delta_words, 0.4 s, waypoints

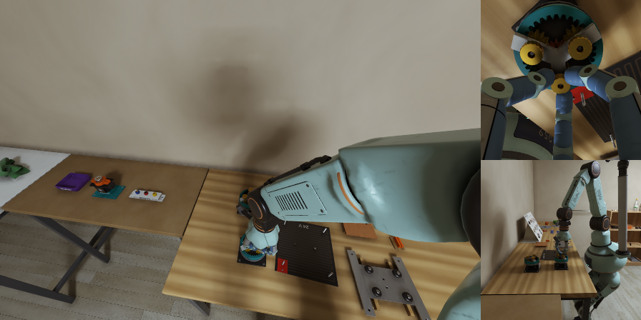R 63 578 222, 0 100 0, 97 0 26, 15, tips 0 -15 147, 14 5 146, -11 11 147. Base. Camera 669, 0 68 74, 100 0 0

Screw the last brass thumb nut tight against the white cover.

R up 1 away 1 tipaway 0 open 7t500497500i503502500m497501500
